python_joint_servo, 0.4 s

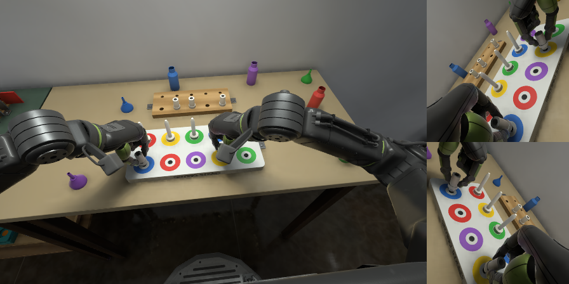R joints 53 38 -57 133 46 -86 42, 390 -60 57, 2 2 -100, 81 58 3, 4, tips 15 34 124, 16 61 126, 6 45 63, -10 42 56, -22 42 51. L joints 46 55 -48 136 55 -77 34, 389 144 58, 2 -2 -100, -82 56 -3, 5, tips 15 -32 124, 16 -59 125, 6 -46 63, -10 -43 56, -22 -41 51. Torso joints 344. Base. Camera 96 -7 485, 60 -6 -80, -10 -99 0
right.servo_j([0.928, 0.666, -0.998, 2.315, 0.804, -1.499, 0.737])
right.gripper.move(0.004)
right.move_thumb(0.015, 0.034, 0.124)
right.move_index(0.016, 0.061, 0.126)
right.move_middle(0.006, 0.045, 0.063)
right.move_ring(-0.010, 0.042, 0.056)
right.move_little(-0.022, 0.042, 0.051)
left.servo_j([0.806, 0.965, -0.829, 2.371, 0.953, -1.341, 0.585])
left.gripper.move(0.005)
left.move_thumb(0.015, -0.032, 0.124)
left.move_index(0.016, -0.059, 0.125)
left.move_middle(0.006, -0.046, 0.063)
left.move_ring(-0.010, -0.043, 0.056)
left.move_little(-0.022, -0.041, 0.051)
torso.move(0.344)
base.move(0.000, 0.000, 0.000)

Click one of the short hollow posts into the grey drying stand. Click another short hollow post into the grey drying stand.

right.servo_j([0.910, 0.674, -1.011, 2.327, 0.759, -1.484, 0.735])
right.gripper.move(0.000)
right.move_thumb(0.016, 0.044, 0.121)
right.move_index(0.018, 0.050, 0.123)
right.move_ring(-0.011, 0.042, 0.057)
left.servo_j([0.821, 0.944, -0.848, 2.345, 0.958, -1.374, 0.572])
left.gripper.move(0.000)
left.move_thumb(0.016, -0.041, 0.122)
left.move_index(0.017, -0.051, 0.122)
left.move_middle(0.006, -0.046, 0.062)
left.move_little(-0.021, -0.041, 0.052)
